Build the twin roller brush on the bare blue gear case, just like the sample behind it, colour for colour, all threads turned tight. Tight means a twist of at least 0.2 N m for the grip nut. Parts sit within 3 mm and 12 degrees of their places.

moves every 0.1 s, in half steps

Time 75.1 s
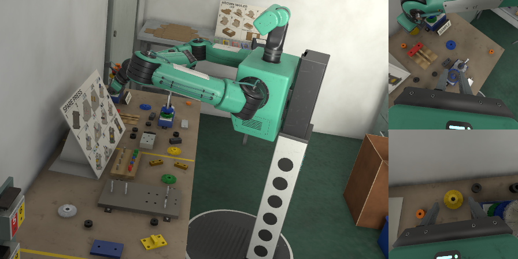C528 R422737746443582497495500600073e531671794 L502700725473582550588500547026e481639613

L509494518
hold
hold
hold
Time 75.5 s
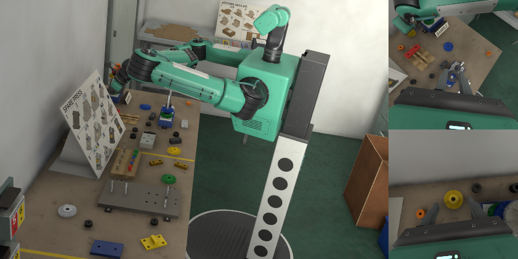C528 R422737746443582498495500600073e531671794 L503699727473582551589500547026e480638616

hold
hold
L501500498
hold
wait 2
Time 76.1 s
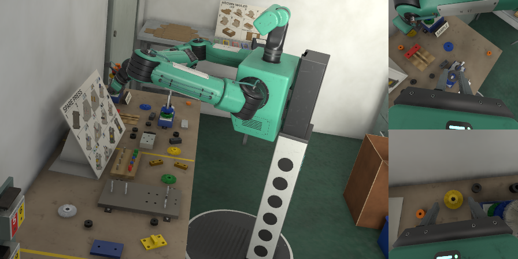C528 R422737746443582498495500600073e531671795 L503699727473582551589500546026e480639616

R498502499500506500500 L503510499
R496508498500512500500 L503522499
R493514496500518500500 L503532499
R490516497500520500500 L503538499
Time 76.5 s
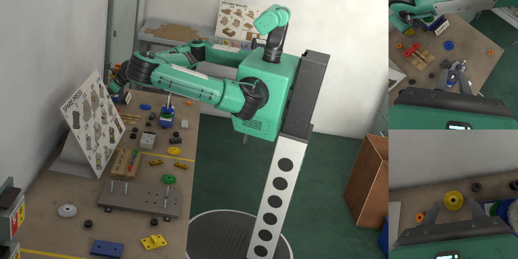C528 R421739746443582502503500600073e530672792 L503704727473582551589500547026e479642616

R490520497500514500500 L504546500e493528505
R488524501500508500500 L504554500e492534507
R487524503 L503564499e491546509
R488520501 L502568501e493548510
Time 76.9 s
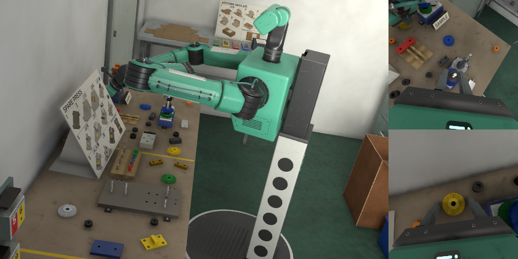C528 R417744746443582506511500599073e528675786 L503716727473582551589500546026e478649618

R496512500 L503554499
L503532499
L502514501
L502504501
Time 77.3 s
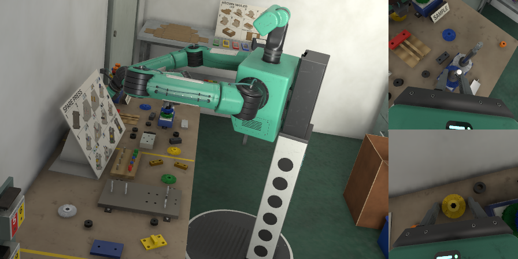C528 R417746746443582506511500599073e528677785 L503725727473582551589500546026e477656619

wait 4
R503496499
hold
hold
hold
R503498499500500500460 L503498499500500500540
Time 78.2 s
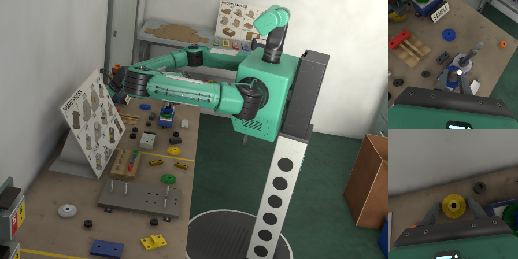C528 R417745745443582506511500599073e528677785 L503725727473582551589500547026e477656619

R504498500500500500460 L503498499500500500540
R504498500500500500460 L502498501500500500539
R502498501500500500460
R502498501500500500490
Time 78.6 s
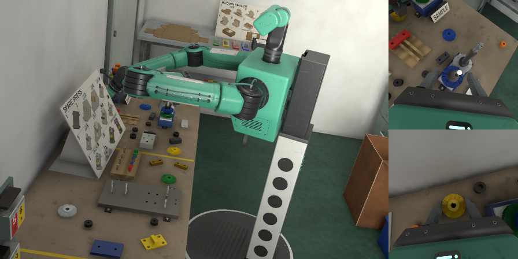C528 R417745745443582506511500599057e528677785 L503725727473582551589500546073e477656619

R503498499500500500490
R504486500500500500490 L507492490
R504462500 L516480472
R523442498499494502500 L511474447e509480446
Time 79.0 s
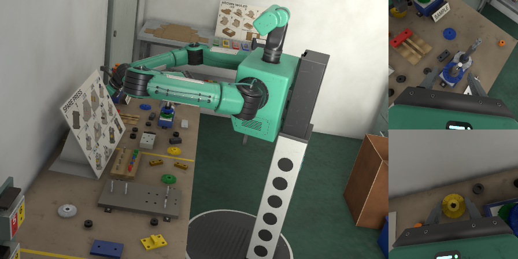C528 R417740745443582506510500599057e528675786 L505722722473582551589500546073e478655616

R552436495499484502500 L495478424e518480411
R572438494500476500500 L479482411e529488387
R584442493501470498500 L469486404500498500500e541492377
R591442492500468500500 L464486402e553492372
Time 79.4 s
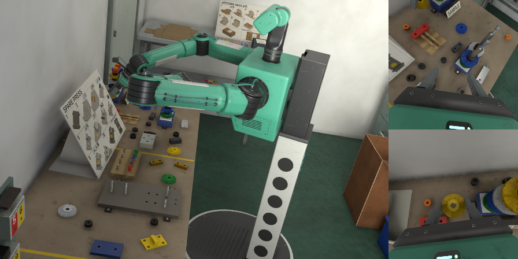C528 R433727744443582496491499600057e535666801 L499718703473582551588500547073e484651593

R594446491500468500500 L467488401e564498371
R592446490498468499500 L467488401498498499500e573500376
R592446490498468499500 L465486400e583504383
R593446493500470500500 L464488402e590512391
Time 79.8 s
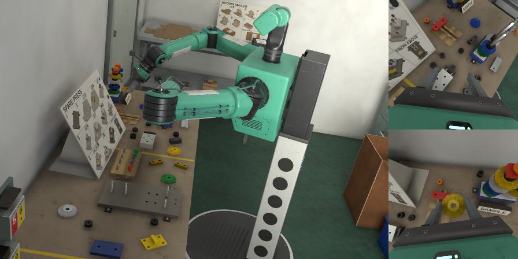C528 R453716742445582482469500595057e547659816 L491716681473582551588500548073e500651565

R593446493500470500500 L464488402e596520402
R594446491501468498500e552470544 L466486403500498500500e598524415
R594446491499468497500e552470539 L467488401
R593450493498470499500 L464488402497498501500
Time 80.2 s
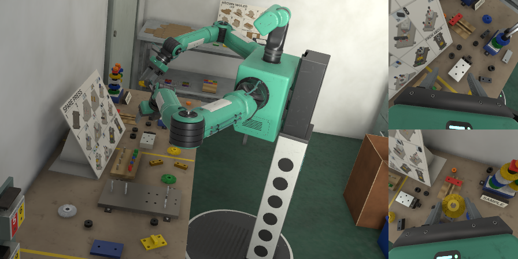C528 R473704740451582470448500585057e558653826 L483713659472582551587499549073e523657544

R597456494500472500500 L464488402
R601468494500480500500 L464486402
R603484495500488500500 L467486401500498500500
R592498495e544498524 L466486403
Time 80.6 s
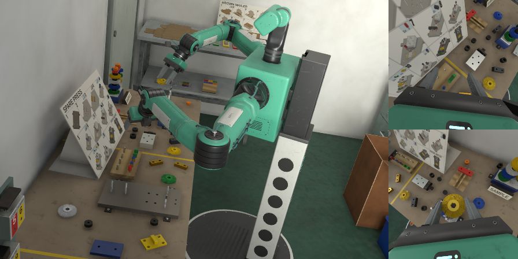C528 R494699738454582465438499578057e571651833 L475711637472582550587499550073e543665535

R573502496499498497500e534494517 L464488402
R546502498 L464488402
R520502501 L466488403498498499500e540522491
L466488403e532518494
